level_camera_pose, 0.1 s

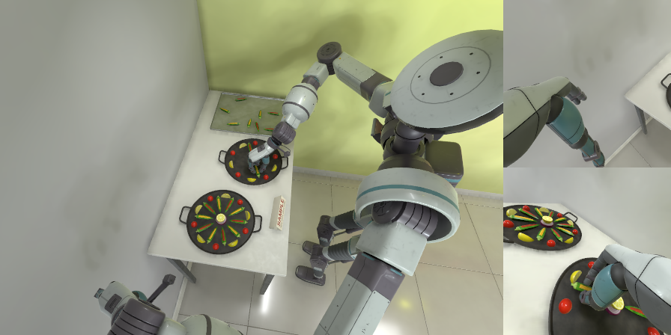R 59 1026 692, -1 99 -12, -99 -2 -11, 4, tips 21 39 153, 24 73 155, 9 54 86. L -301 775 70, 0 100 0, 93 0 -37, 119, tips 21 13 152, 30 -130 154, 6 -130 154. Base. Camera 1925, 3 82 57, 100 -3 0
R515756423499599488401498489004t500500500i500500500m500500500 L425694268500600500593500463119t500500500i500500500m500500500 B500500500

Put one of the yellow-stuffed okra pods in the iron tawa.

R515759423499599488401498489000t500504499i500496499
